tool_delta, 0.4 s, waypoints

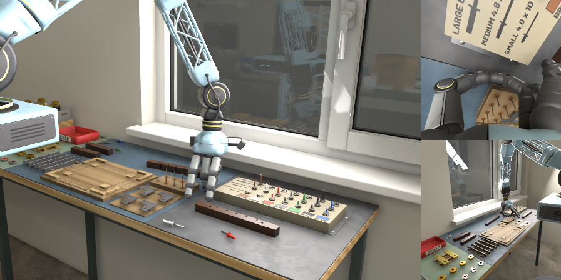R 9 499 1227, -2 99 -13, -28 -13 -95, 0, tips 0 -13 157, 30 109 168, 0 6 159, -30 110 168. Camera 509, 1 27 96, 100 -2 0

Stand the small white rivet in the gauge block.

R500502487500500500500t500503498i500488507m500494497r500487507
